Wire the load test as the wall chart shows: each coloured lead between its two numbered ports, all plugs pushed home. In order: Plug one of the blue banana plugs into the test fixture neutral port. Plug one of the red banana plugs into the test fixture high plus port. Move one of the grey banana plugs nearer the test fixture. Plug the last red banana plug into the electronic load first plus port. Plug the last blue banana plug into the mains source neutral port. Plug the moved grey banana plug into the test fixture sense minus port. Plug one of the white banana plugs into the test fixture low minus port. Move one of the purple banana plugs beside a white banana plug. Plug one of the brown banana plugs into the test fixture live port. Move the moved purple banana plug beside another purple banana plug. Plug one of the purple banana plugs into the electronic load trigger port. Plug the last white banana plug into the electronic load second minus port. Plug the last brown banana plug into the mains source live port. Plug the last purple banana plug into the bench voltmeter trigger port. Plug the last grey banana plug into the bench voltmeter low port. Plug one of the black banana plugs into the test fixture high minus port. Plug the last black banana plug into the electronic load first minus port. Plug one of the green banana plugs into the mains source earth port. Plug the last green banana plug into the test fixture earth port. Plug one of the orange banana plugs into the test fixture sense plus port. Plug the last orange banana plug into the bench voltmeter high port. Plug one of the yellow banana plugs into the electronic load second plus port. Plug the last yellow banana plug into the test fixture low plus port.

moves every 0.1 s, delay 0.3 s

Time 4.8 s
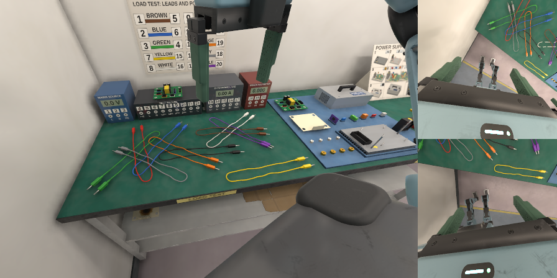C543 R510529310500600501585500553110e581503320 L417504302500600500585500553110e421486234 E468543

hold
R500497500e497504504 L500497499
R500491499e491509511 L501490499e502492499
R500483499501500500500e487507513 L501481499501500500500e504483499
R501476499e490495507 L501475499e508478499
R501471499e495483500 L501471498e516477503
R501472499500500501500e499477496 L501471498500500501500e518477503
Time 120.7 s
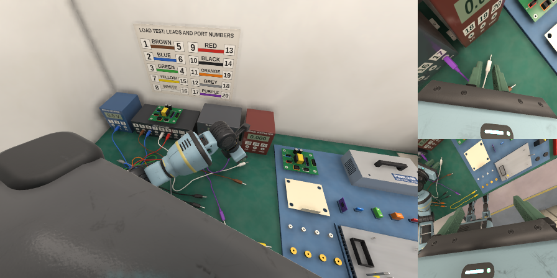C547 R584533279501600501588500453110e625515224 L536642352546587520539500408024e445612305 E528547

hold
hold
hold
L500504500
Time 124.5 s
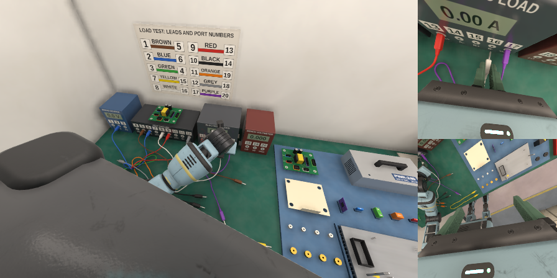C547 R584533279501600501588500453110e625515224 L515645365511586550598500479011e448618295 E528547

hold
L502500503
L503499506500499500500
L503499508
L502500508
L502500509
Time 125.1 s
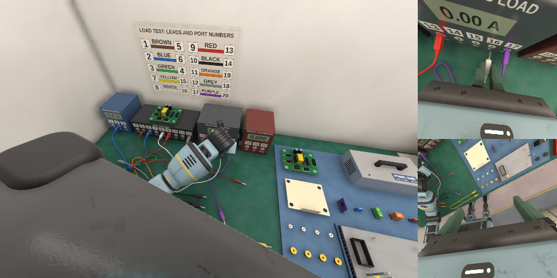C547 R584533279501600501588500453110e625515224 L516645365511586550598500479011e448618295 E528547

L502499510e501495508
L502500508
L501500505
hold
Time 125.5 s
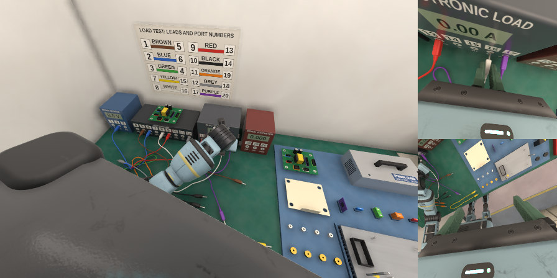C547 R584533279501600501588500453110e625515224 L517645369510586550598500480011e450616298 E528547

hold
L501500504
L502500507
L503500511
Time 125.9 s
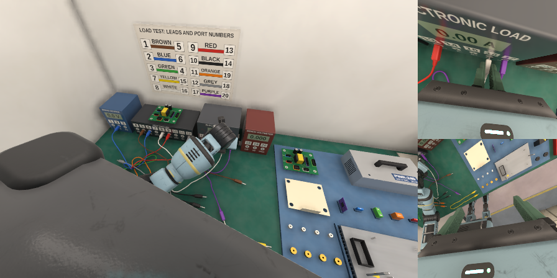C547 R584533279501600501588500453110e625515224 L517645370510586550598500480011e450616299 E528547

L503500513
hold
hold
L501501505
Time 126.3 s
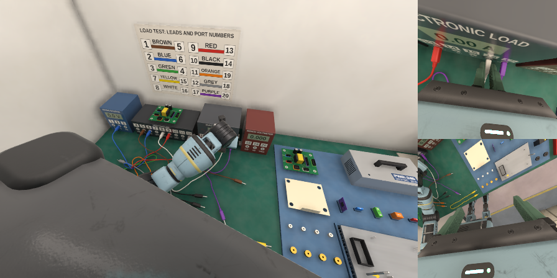C547 R584533279501600501588500453110e625515224 L518645373510587549598500480011e452615301 E528547

L501501502
L501501501
hold
hold
L500500500500500500500
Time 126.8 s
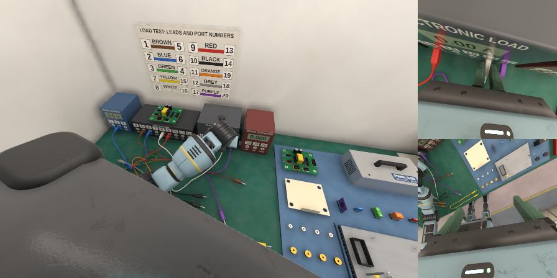C547 R584533279501600501588500453110e625515224 L517645372510586550598500480011e451615300 E528547

hold
hold
hold
L500500500500500500513
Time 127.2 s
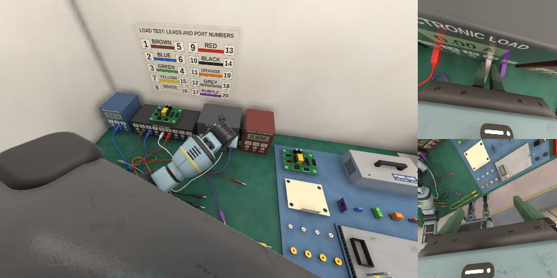C547 R584533279501600501588500453110e625515224 L517645372510586550598500480011e451615300 E528547

hold
hold
hold
hold
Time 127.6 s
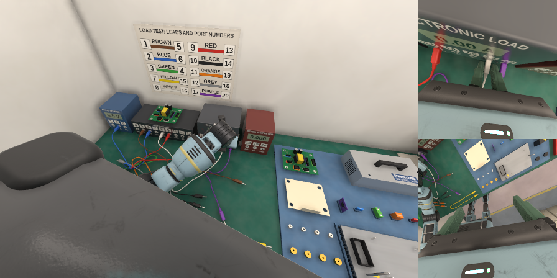C547 R584533279501600501588500453110e625515224 L517645372510586550598500480023e451615300 E528547

L500495497501501500500
L499488493501503500500
L500481486500509500500
L502478478500516500500
L505485476500523500500
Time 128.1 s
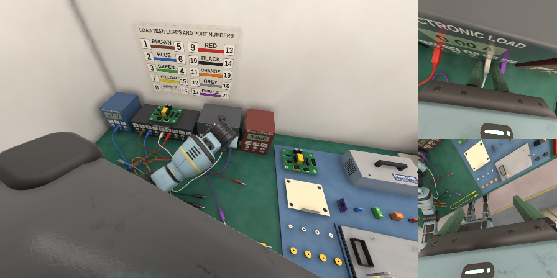C547 R584533279501600501588500453110e625515224 L517642371511586550598500478024e450615299 E528547

L508497478499527500500
L509504479499529500500
L510504479500529500500
L510505479500529501500
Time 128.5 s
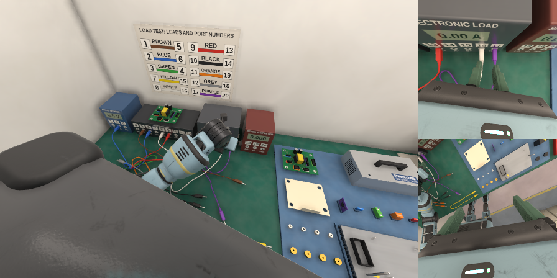C547 R584533279501600501588500453110e625515224 L519636363524586546589500454024e445616299 E528547

L509505479499529501500
L508504479499529500500
L508504478499529500500
L507504478499529501500
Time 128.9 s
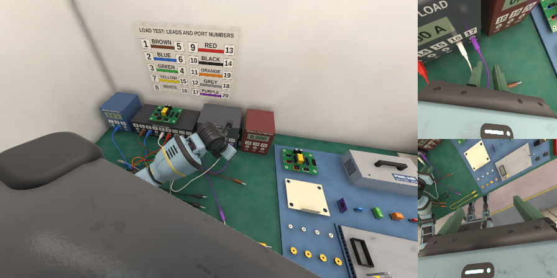C547 R584533279501600501588500453110e625515224 L523638352542586529557500418024e436615301 E528547

L507504478500529501500
L507504478500529500500
L506505478499529500500
L506504479499529500500
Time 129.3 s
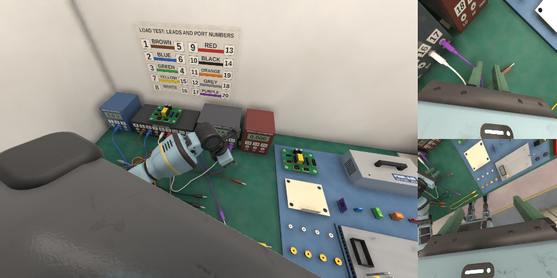C547 R584533279501600501588500453110e625515224 L526640344549587511522500402024e433613303 E528547

L505504479500527501500
L504503483500522501500
L503502488500516500500
L503502493500509500500
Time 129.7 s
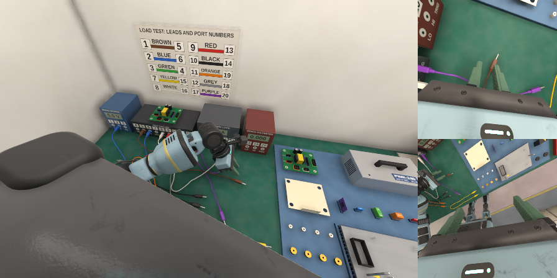C547 R584533279501600501588500453110e625515224 L529642335549586489479500402024e433610307 E528547

L503504497
hold
L501501500
hold
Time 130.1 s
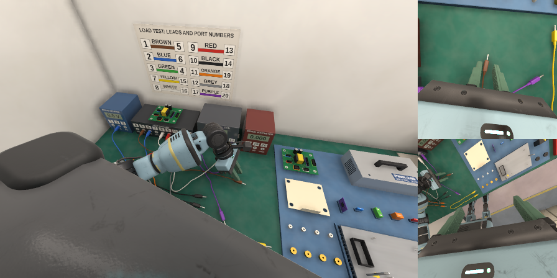C547 R584533279501600501588500453110e625515224 L530643330546587480460500408024e435608309 E528547

hold
L500503500
L501508500
L501514499
L501518499
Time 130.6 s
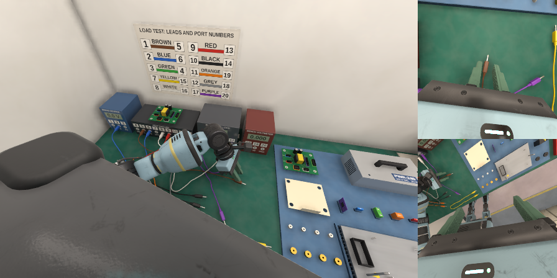C547 R584533279501600501588500453110e625515224 L530643330546587480460500408024e436609309 E528547

L500517500
L500514500
L500509500
L500505500
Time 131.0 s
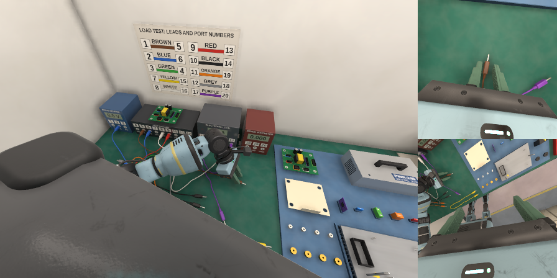C547 R584533279501600501588500453110e625515224 L531650330546587480460500408024e436610308 E528547

hold
hold
L500500500500500500487
hold
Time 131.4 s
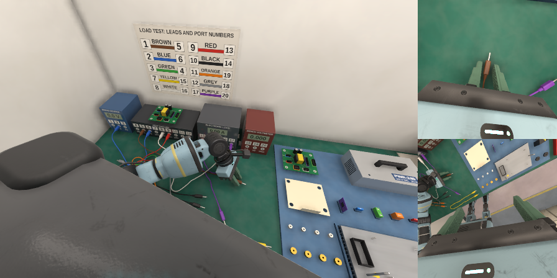C547 R584533279501600501588500453110e625515224 L531653330546587480460500408024e436611307 E528547

hold
hold
hold
L500503500
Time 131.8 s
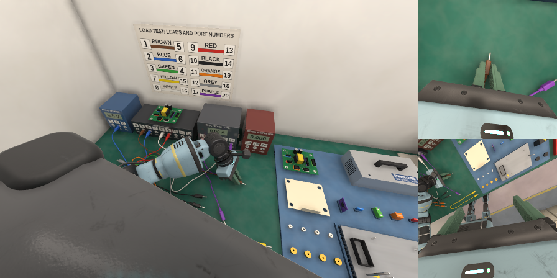C547 R584533279501600501588500453110e625515224 L531653330546587480460500408011e436611307 E528547

L500506500500500500494
L500506500500500500494
L500506500500500500494
hold
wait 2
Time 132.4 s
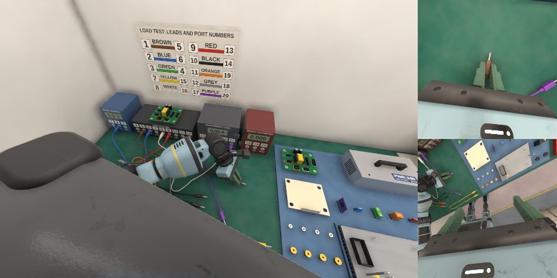C547 R584533279501600501588500453110e625515224 L531653330546586480460500408011e436611307 E528547

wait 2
L500498500
L499488501500498500500
L492471504500494500500
L480461506500489500500
L462468511500485500500
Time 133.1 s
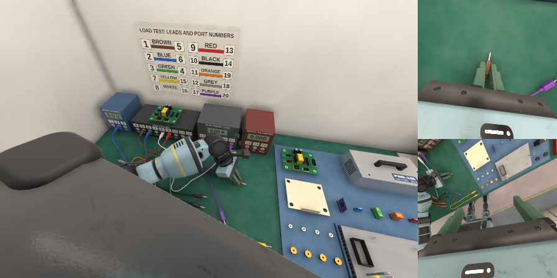C547 R584533279501600501588500453110e625515224 L531653330546587480460500408011e436611307 E528547

L447480515500483500500
L439486518499482500500
L439488519499482499500e446489484
L439490519500482499500e449486482
